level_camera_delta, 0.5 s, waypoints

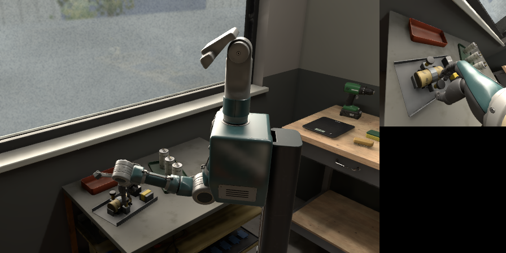R -261 903 1321, 0 100 1, -2 -1 100, 38, tips 15 20 124, 24 73 126, 6 74 125, -10 40 66, -21 39 60. Base. Camera 1800, 0 39 92, 100 -1 0

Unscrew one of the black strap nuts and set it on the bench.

R500500500500465500468t500506500i500488499m500492499r500500500l501500499 B500500500
